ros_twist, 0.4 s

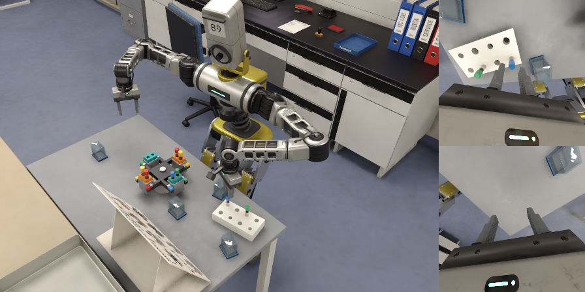R 300 -370 173, 0 0 -100, 85 -53 0, 62. L 345 251 112, 0 -1 -100, -42 -91 1, 30. Base. Camera 1168 877 1202, -59 -49 -64, -65 76 2

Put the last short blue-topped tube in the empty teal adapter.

right_twist: {linear: {x: 0.000, y: 0.000, z: 0.000}, angular: {x: 0.00, y: 0.00, z: 0.00}}
right_gripper: {position: 0.062}
left_twist: {linear: {x: 0.000, y: -0.001, z: -0.065}, angular: {x: 0.00, y: 0.00, z: 0.00}}
left_gripper: {position: 0.030}
cmd_vel: {linear: {x: 0.000, y: 0.000}, angular: {z: 0.000}}
